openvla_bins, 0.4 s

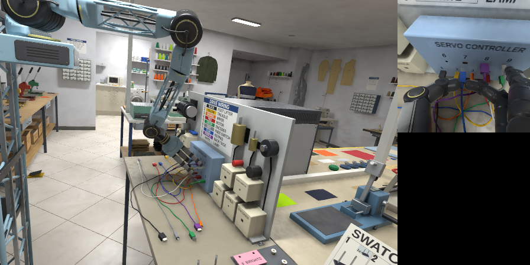R -61 146 1210, 58 62 54, 46 30 -84, 7, tips 0 -18 159, 30 98 175, 0 11 161, -30 95 177. Base. Camera 565, 11 -96 -24

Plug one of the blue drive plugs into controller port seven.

131 128 130 128 128 129 0 128 128 128 128 128 128 128 128 128 128 128 128 128 128 128
